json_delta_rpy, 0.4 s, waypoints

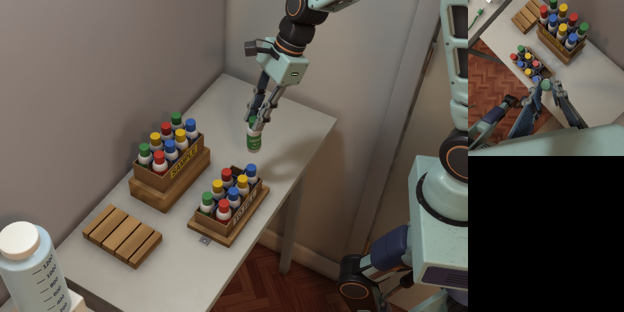R 449 -163 210, 29 22 -93, 61 -79 0, 22. Camera 373 817 1153, 8 -67 -74, -99 -15 3

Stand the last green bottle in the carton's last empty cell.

{"arm": {"position": {"x": 23.9, "y": 22.7, "z": 7.0}, "rotation": {"roll": 1.4, "pitch": -1.6, "yaw": 25.5}, "grip": 0.12}}
